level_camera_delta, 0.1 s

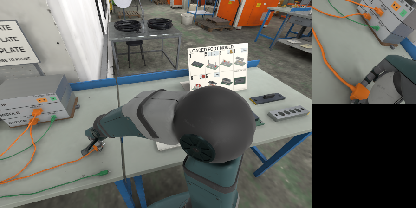R -265 560 340, -4 100 -7, -75 1 66, 16, tips 15 26 124, 15 68 125, 6 44 65. Base. Head -15 42. Camera 575, 0 67 74, 100 0 0

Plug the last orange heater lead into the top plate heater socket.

R497501503518469488485t500507498i501496500m500500501 E501499
